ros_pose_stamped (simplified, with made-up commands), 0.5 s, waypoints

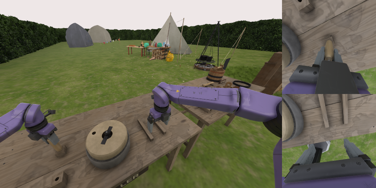R 478 -109 194, 1 0 -100, 43 -90 0, 94. L 452 467 123, 0 0 -100, 15 99 0, 30. Base. Camera 140 -3 612, 85 -3 -53, -4 -100 0
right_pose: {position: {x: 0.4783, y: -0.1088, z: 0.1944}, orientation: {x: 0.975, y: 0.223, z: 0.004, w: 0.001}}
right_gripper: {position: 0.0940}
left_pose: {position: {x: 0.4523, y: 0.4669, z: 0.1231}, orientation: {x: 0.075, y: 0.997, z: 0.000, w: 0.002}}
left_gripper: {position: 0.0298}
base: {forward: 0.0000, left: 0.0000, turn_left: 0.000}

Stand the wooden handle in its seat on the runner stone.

left_pose: {position: {x: 0.4521, y: 0.4672, z: 0.1604}, orientation: {x: 0.075, y: 0.997, z: 0.000, w: 0.003}}
left_gripper: {position: 0.0002}
